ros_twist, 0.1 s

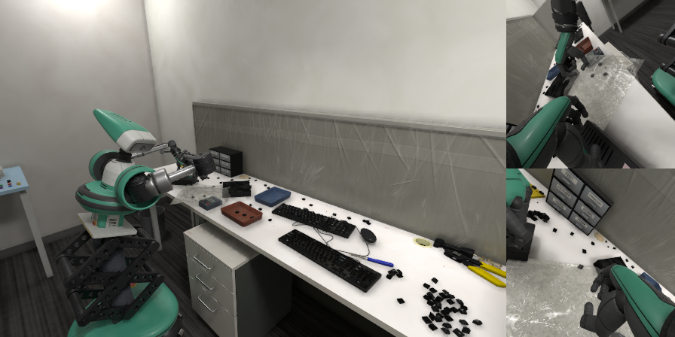R 554 32 84, 1 1 -100, 100 1 1, 10, tips 17 29 107, 17 65 108, 6 43 74, -10 40 66, -21 39 59. L 551 238 80, 0 -1 -100, -15 99 -1, 34, tips 15 -13 109, 15 -81 110, 6 -43 74, -10 -40 66, -21 -39 59. Base. Camera -280 -1309 702, 66 68 -33, 71 -70 -1

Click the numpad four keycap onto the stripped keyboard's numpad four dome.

right_twist: {linear: {x: 0.000, y: 0.000, z: 0.000}, angular: {x: 0.00, y: 0.00, z: 0.00}}
right_gripper: {position: 0.010}
right_thumb: {thumb_x: 0.000, thumb_y: 0.000, thumb_z: 0.000}
right_index: {index_x: 0.000, index_y: 0.000, index_z: 0.000}
right_middle: {middle_x: 0.000, middle_y: 0.000, middle_z: 0.000}
right_ring: {ring_x: 0.000, ring_y: 0.000, ring_z: 0.000}
right_little: {little_x: 0.000, little_y: 0.000, little_z: 0.000}
left_twist: {linear: {x: 0.000, y: 0.000, z: 0.000}, angular: {x: 0.00, y: 0.00, z: 0.00}}
left_gripper: {position: 0.034}
left_thumb: {thumb_x: 0.000, thumb_y: 0.000, thumb_z: 0.000}
left_index: {index_x: 0.000, index_y: 0.000, index_z: 0.000}
left_middle: {middle_x: 0.000, middle_y: 0.000, middle_z: 0.000}
left_ring: {ring_x: 0.000, ring_y: 0.000, ring_z: 0.000}
left_little: {little_x: 0.000, little_y: 0.000, little_z: 0.000}
cmd_vel: {linear: {x: 0.050, y: 0.290}, angular: {z: -0.06}}
